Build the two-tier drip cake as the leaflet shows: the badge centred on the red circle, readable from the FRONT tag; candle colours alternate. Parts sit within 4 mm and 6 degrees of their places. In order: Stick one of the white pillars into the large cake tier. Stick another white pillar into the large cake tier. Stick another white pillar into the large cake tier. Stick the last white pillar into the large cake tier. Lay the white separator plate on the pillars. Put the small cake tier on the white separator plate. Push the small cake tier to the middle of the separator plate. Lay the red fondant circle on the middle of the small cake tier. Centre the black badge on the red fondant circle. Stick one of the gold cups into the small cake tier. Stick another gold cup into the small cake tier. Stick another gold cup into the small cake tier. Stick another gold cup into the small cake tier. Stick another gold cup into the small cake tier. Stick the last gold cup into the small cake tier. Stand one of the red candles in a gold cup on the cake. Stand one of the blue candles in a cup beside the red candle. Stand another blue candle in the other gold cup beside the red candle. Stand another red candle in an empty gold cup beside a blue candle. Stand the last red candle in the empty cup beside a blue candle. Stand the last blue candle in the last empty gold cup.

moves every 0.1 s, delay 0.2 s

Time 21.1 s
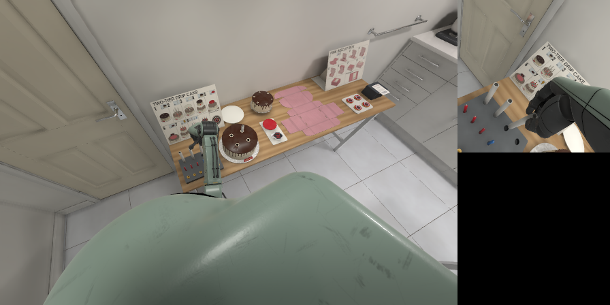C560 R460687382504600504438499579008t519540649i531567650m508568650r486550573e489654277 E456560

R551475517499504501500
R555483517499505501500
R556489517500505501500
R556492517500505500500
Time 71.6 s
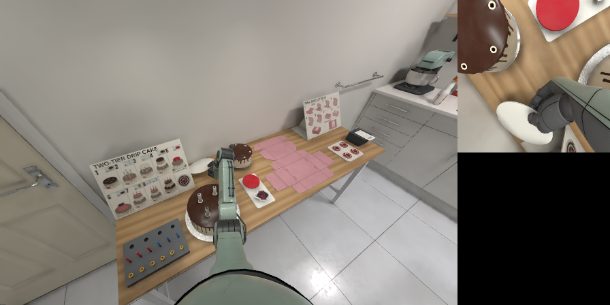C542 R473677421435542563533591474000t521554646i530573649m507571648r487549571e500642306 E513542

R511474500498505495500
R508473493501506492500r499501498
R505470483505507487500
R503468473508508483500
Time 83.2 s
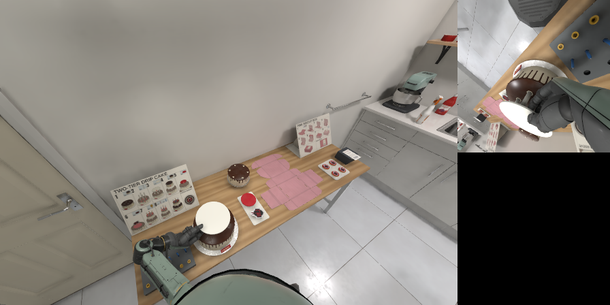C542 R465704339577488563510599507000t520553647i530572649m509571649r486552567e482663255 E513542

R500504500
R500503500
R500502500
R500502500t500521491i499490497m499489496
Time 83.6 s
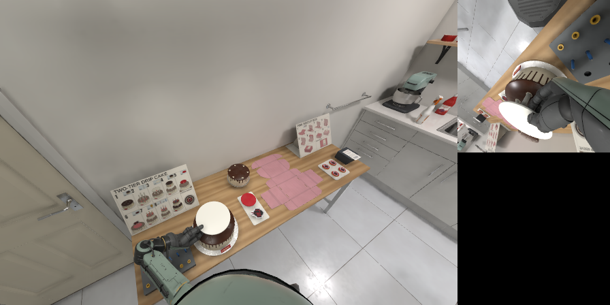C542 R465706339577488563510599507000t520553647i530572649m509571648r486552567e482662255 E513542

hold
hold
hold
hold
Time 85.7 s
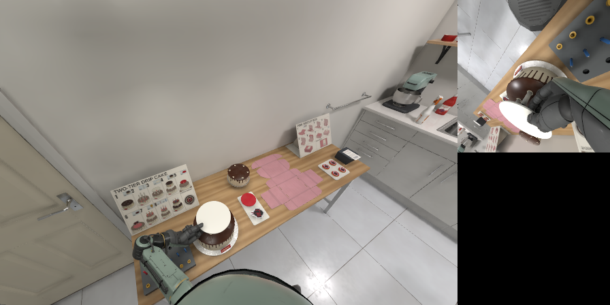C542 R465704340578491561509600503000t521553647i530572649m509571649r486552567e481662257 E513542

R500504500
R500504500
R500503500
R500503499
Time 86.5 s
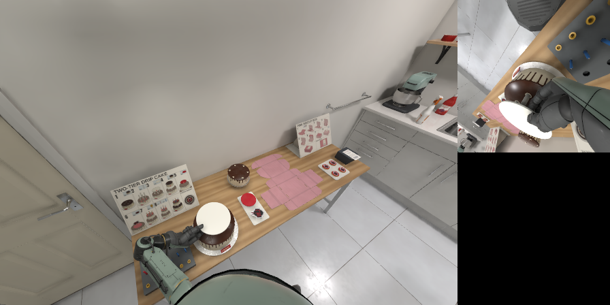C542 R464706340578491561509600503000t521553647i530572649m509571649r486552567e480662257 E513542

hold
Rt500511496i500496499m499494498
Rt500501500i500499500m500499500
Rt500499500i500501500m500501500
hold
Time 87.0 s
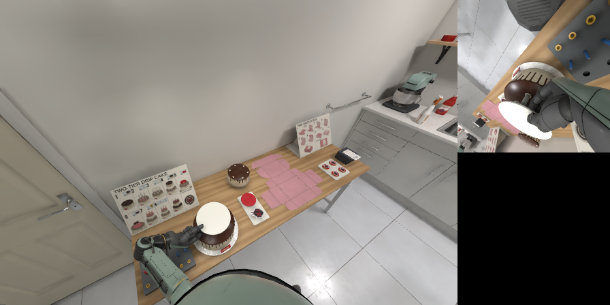C542 R464707340578491561509600503000t520553648i530572649m508571649r486552567e480662257 E513542

Rt500500499i500501499m500501499
Rt500500499i500501500m500501500
Rt500495500i500505500m500505500r500500501
Rt499487501i500508501m500507501r500498505
Rt499487501m500507500r501497508
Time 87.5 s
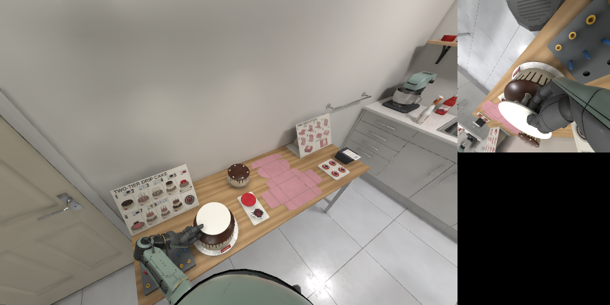C542 R464707340578491561509600503003t521551647i530574649m509573649r486552567e480662257 E513542

Ri500503501m499506501r501497508
R497502497499500500500m499505500r500499507
R492502493i500498500
R484502488i500497500r500500503
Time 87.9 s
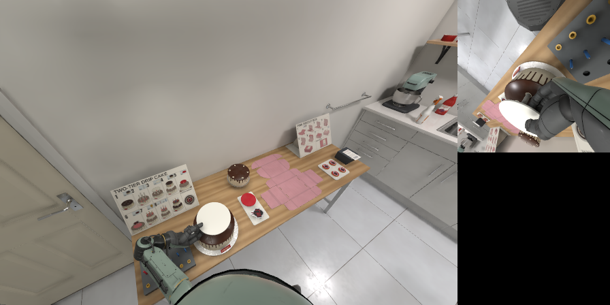C542 R464707340578491561509600503023t520538648i530581650m508578650r487548576e480662257 E513542

R476502481m500503501
R475501480i500497500m500498501
R481501485m500496500
R490501492i500498500m500495500
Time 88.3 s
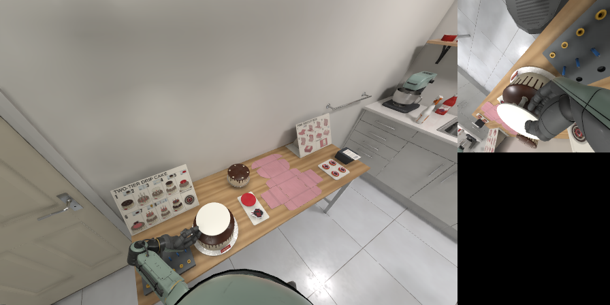C542 R456707333578492562509600502024t520537648i530578650m508582650r487548579e475661257 E513542

R496500497m501496500
hold
hold
hold
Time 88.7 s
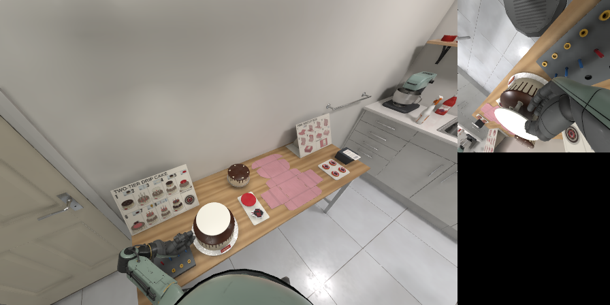C542 R452708330578492562509600502020t520537648i530576650m508577650r487548579e473660257 E513542

R499498505500499501500
R497496511500498502500
R494493519500496503500
R490489527500494505500
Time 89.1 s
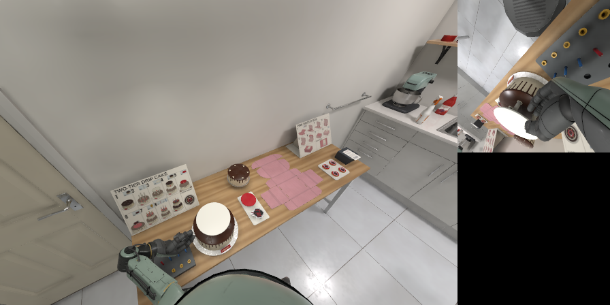C542 R452707333578493563507600502019t520537648i530576650m509576650r487548579e473660258 E513542

R487486536501492507500
R485483543501490508500
R484482546501488508500
R485482545501487508500
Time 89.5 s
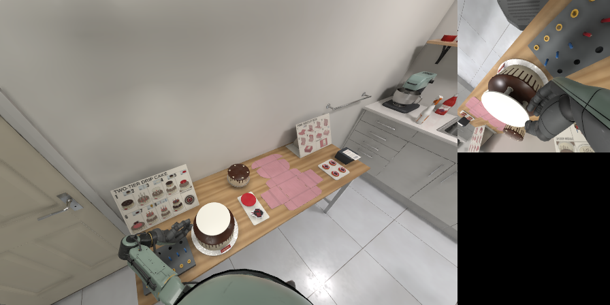C542 R446701348570500571497600503019t520537648i530576650m509576650r487548579e472659261 E513542

R488485538501488507500
R490487531501490505500
R493491521501492503500
R495495513501495502500
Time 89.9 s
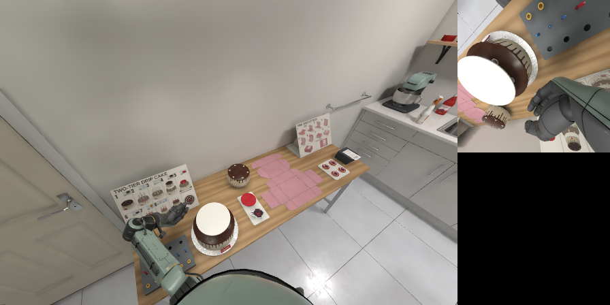C542 R440695366558505582487599503019t520537648i530576650m509576650r487548579e472658266 E513542

R498498505
R500499501500499501500
hold
hold
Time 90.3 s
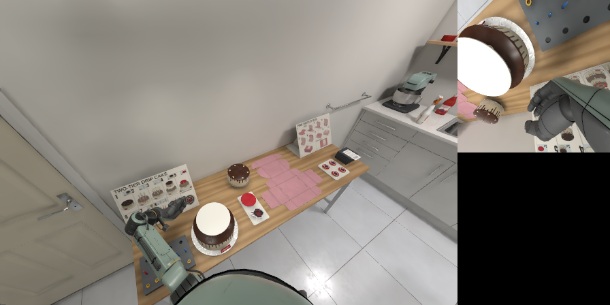C542 R438693370554506584484599503019t520537648i530576650m509576650r487548579e473658266 E513542

R500501500
R500504500e499504500
R500510500e500510500
R500517500e500516500
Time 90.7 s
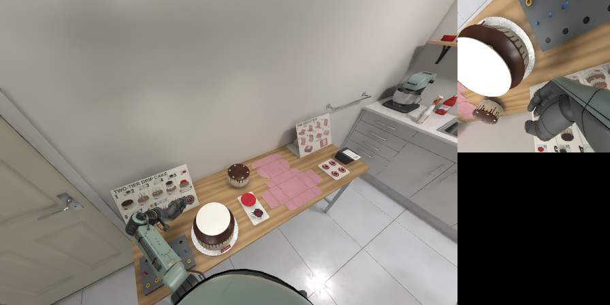C542 R439694370553506584484599503019t520537648i530576650m509576650r487548579e473658266 E513542

R500522500e500519500
R500524500e499520500
R500523500e500520500
R500520500e500520500
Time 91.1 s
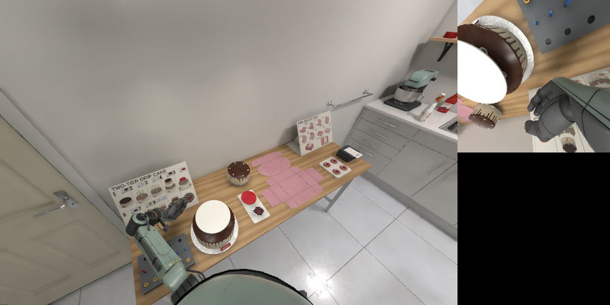C542 R439695370553506584484599503019t520537648i530576650m509576650r487548579e473658266 E513542

R500519500e500520500
R500519499e500520500
R500519500e500520500
R500519500e500520500
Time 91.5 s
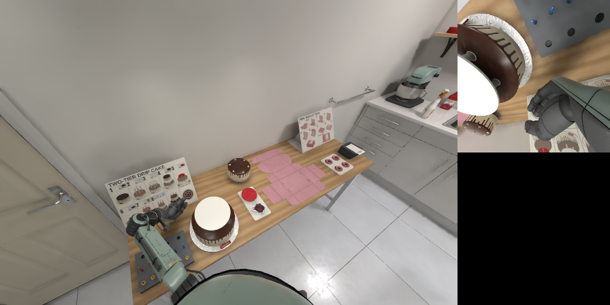C542 R438695370553506584484599503019t520537648i530576650m509576650r487548579e473658266 E513542

R500520500e500520500
R500520500e500520500
R500517500e500520500
R500512500e500519500
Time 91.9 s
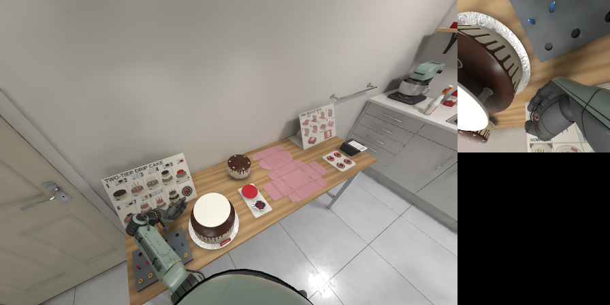C542 R438695370553506584484599503019t520537648i530576650m509576650r487548579e473658266 E513542

hold
hold
hold
hold
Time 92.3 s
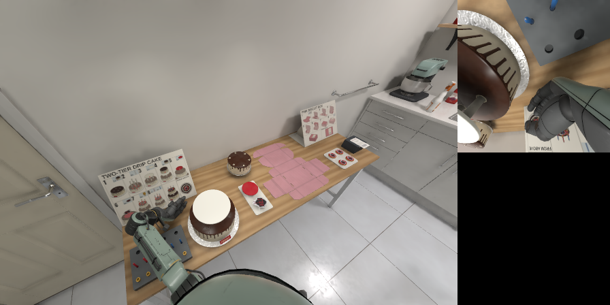C542 R438693370553506584484599503019t520537648i530576650m509576650r487548579e473658266 E513542

hold
Rt500498501i501502501m499499499
Rt499489503i499513503m499493496
Rt499473503i497530503m498478474
Rt500461500i494538499m499476453
Rt501462497i491535495m500486449
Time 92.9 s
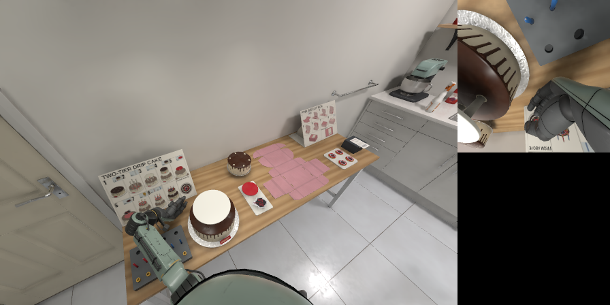C542 R438694370553506584484599503027t519531650i530584652m508572647r487548579e473658266 E513542

Rt501474496m501498470
Ri495510497m501500488
Rm501501495
hold
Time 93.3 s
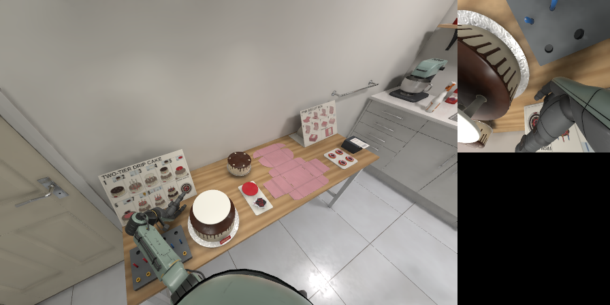C542 R438694370553506584484599503079t520490648i521623649m507552594r487548579e473658266 E513542

Ri499495501m500501497
R503500503t500503501i500490502
R507499508500501499500t500507501i500488501
R514497517499502499500t500510501i500493501
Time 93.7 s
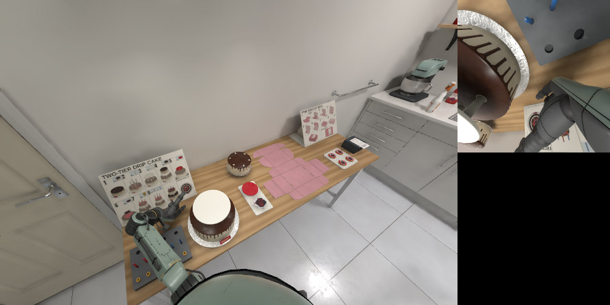C542 R438694370553506584484599503081t520487648i520622649m508553590r487548579e473658267 E513542

R520495526499503500500t500511500i500495500
R528493535499504500500t500503500i500498500
R534491542499505500500t500506501i500489500m500500498r500500499
R538491544498505501500t500501500i500499500m500499500r500500501
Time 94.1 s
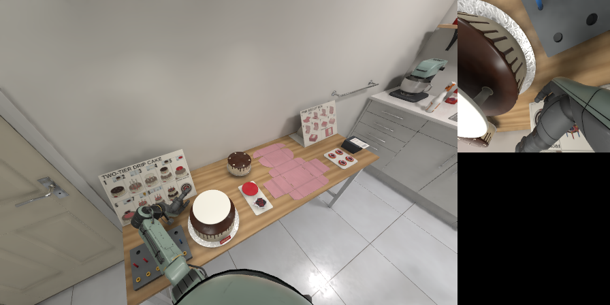C542 R446692379557506582485599503064t520499649i520612650m508553590r487548579e473656273 E513542

R539491543498504501500t500503500i499500500m500500501
R541492542498503499500t500501499i500503500m500500501r500500501
R544493540498502498500t500501500i500496500
R547495536497500497500t500511501i501486500m500500497r500500497
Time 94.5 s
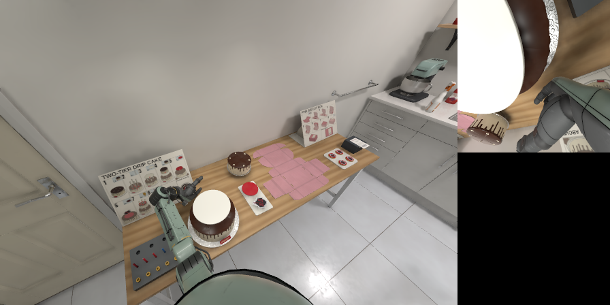C542 R463688398562508578485599501060t520502649i519609650m508552590r487548580e475651286 E513542

R549497532496498496500t500501500i500501500m501500500r500500499
R550501530496497496500m500500501
R550507529496496496500r500500501
R541516526496496497500
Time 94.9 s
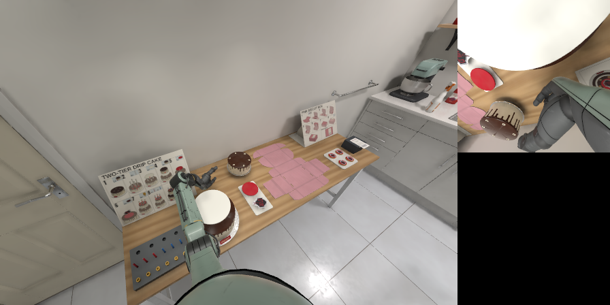C542 R484686414563509577490599496052t520507649i520603651m508552589r487548579e481647295 E513542

R528525520
R515524513499498500500
R506517507
R502510503
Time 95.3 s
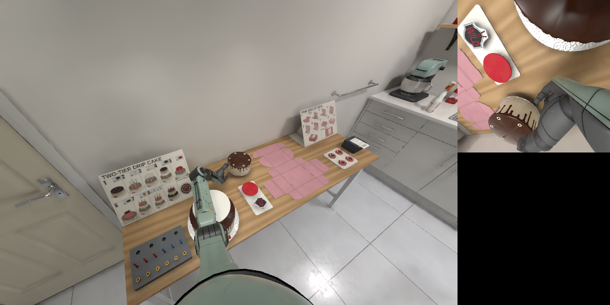C542 R500694424560510579494600492058t520504649i519609650m508552590r487548579e486642303 E513542

hold
hold
hold
hold
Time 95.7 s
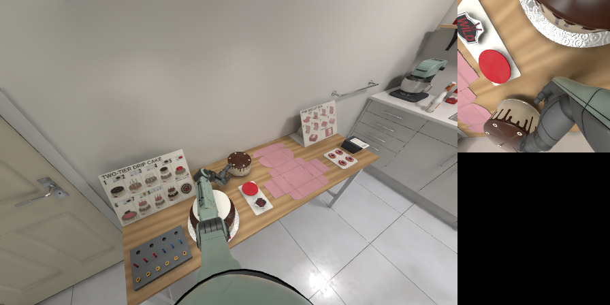C542 R501698426559510580494599492058t520504649i519609650m508552590r487548579e486641305 E513542

R502503503501500499500
R505506507502500498500
R508506510502500499500
R508504512
R508502512500500500500
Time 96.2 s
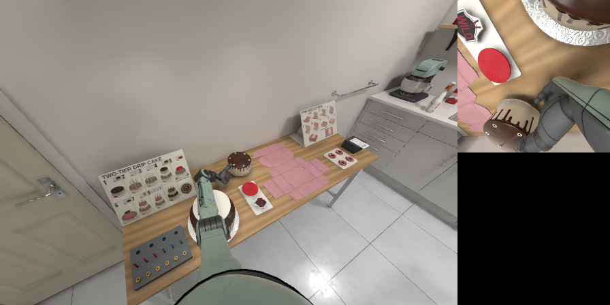C542 R503699428559508580496600494058t520504649i519609650m508552590r487548579e486637309 E513542

R509500512
R508500510500500500500
R506500508
R504500506
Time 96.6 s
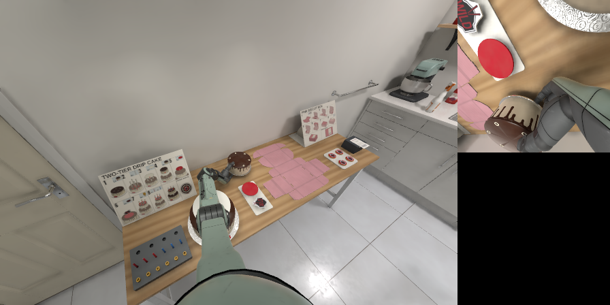C542 R507700433560507580496600494058t520504649i519609650m508552590r487548579e487629316 E513542

R503500504
hold
R501500501
hold
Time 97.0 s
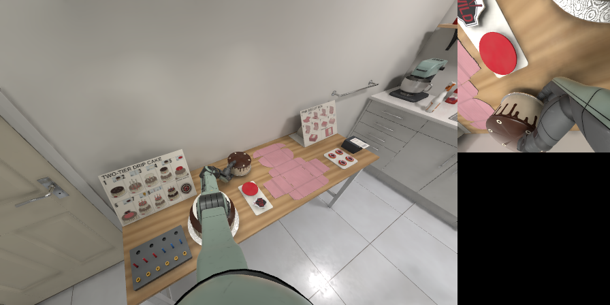C542 R508700435560507580496600494058t520504649i519609650m508552590r487548579e486623321 E513542

hold
Rt500502500
Rt500505500i500496500
hold
Rt500504500i500496500
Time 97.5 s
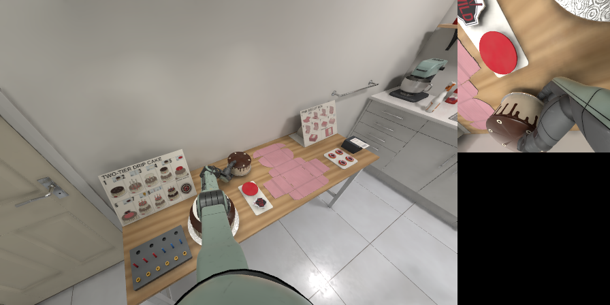C542 R509700435560507580496600494056t520505649i519608650m508552590r487548579e486623321 E513542

Rt500504500i500496500
Rt499504500i500496500
Rt500504500i500496500
Rt500504500i500501500
Rt500504500
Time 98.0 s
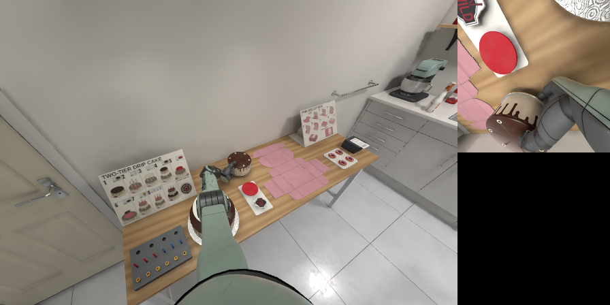C542 R509700435559507580496600494048t520511649i519603650m508552590r487548579e486623321 E513542

Rt500504500i500494500m500500499
Rt500515499i501482499m500500496r500501497
Rt501525497i502472497r500500496
Rt502527496i503472497m500500496
Rt502529495i503470496m500500496r500500497
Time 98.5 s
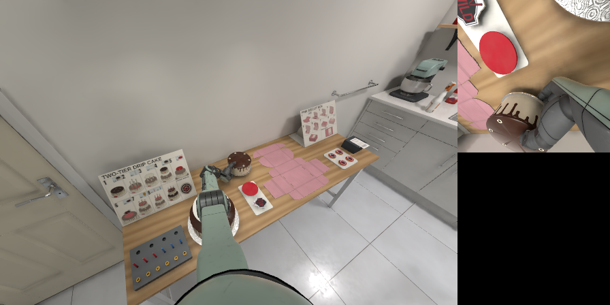C542 R509700435560507580496600494042t519515649i519601650m508553587r487549577e486623321 E513542

Ri503470495m500500496r500500497
R500499501i503470495m500500496r500500497
R500499501m500500496r500501497
R500499500m500500496r500501497
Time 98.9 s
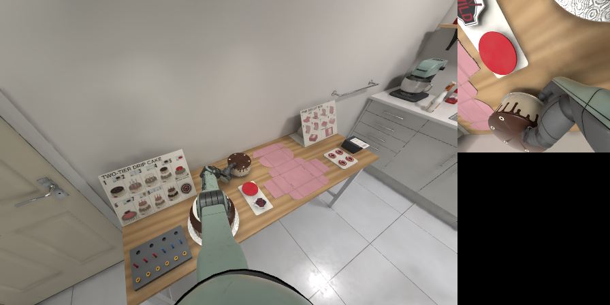C542 R509701435559507580496600494034t519522648i519598650m508553582r487548573e486622322 E513542

hold
Rt502520496m500500497r500501497
hold
Rm500501498
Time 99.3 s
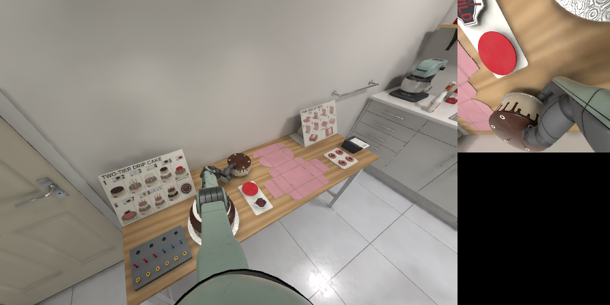C542 R509701435559507580496600494032t519523648i519597650m508553578r487550570e486620323 E513542

Rr499502499
hold
R500499500
Re500503498
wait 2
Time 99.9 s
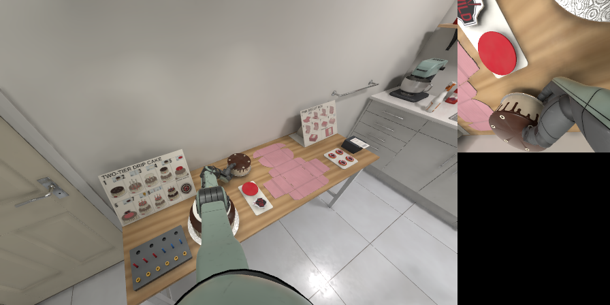C542 R509701435559508580496600494033t519523648i519596650m508554576r486552568e486620323 E513542

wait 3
R500498500
hold
R501497500
Re500498501
R500498500
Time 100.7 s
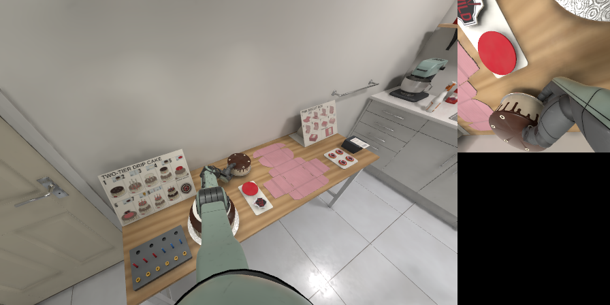C542 R509701435560508580496600494033t520523648i519596650m508554576r486552568e486621323 E513542

hold
Re500507496
R500496500502500499500
R500494500
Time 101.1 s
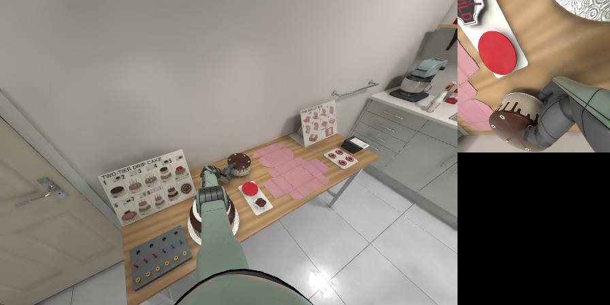C542 R509701435559508580496600494033t520523648i519596650m508554576r486552568e486620323 E513542

R500492500502500498500
R500491499503500498500
R500492499503500498500
R500489499503500498500
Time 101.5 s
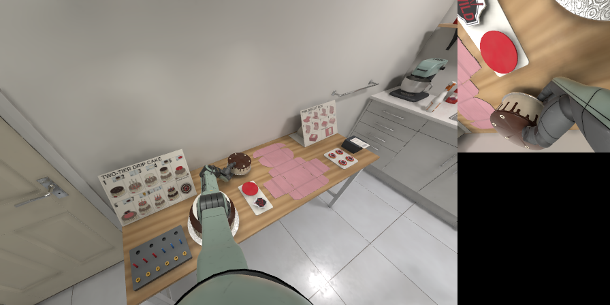C542 R509699435560506580497600495033t520523648i519597649m508554576r486552568e487627318 E513542

R500485500504500498500
R500485499503500498500
R500483499503500497500t500520496i504473496
R500485499
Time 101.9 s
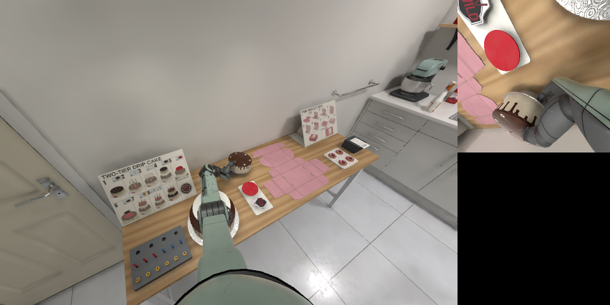C542 R509694435560504580498600497032t520524648i519597649m508554576r486552568e487631314 E513542

R500489499503500498500
R500492499503500498500
hold
hold
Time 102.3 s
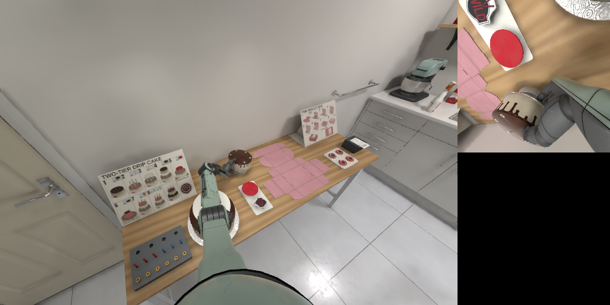C542 R509690435560502580499600499032t520524648i520597650m508554576r486552568e488634312 E513542

R500497499
hold
hold
hold
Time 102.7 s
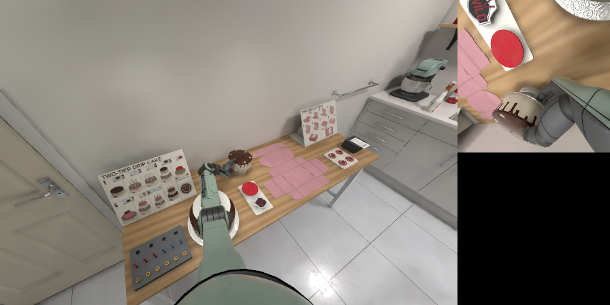C542 R509690435560501580499600499032t520524648i520597650m508554576r486552568e487634312 E513542

R500496498
hold
hold
hold
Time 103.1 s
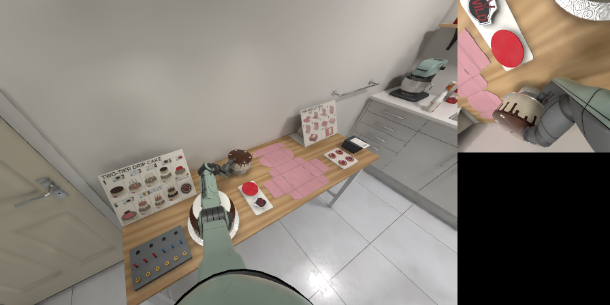C542 R508690435560501580499600499032t520524648i520597650m508554576r486552568e488634312 E513542

hold
R500494499e500497499
R500488499e500491499
R500481499503500498500e500485499
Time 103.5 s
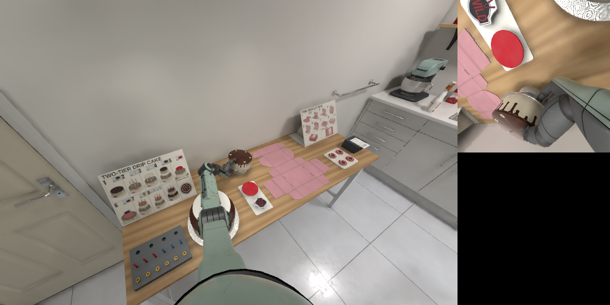C542 R508690435560502580499600499032t520524648i520597650m508554576r486552568e488634311 E513542

R500476499e500483498
R500471498e501484496
R501472498e501483497
R501475499e500480499
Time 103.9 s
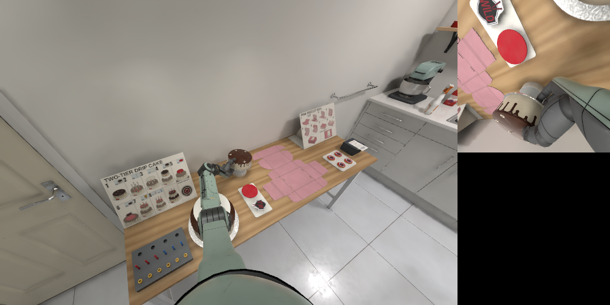C542 R508689435560500580500600499032t520524648i520597650m508554576r486552568e488635311 E513542

R500476499e500480499
R500476499e500480499
R500477499e500479500
R500476499e500480499
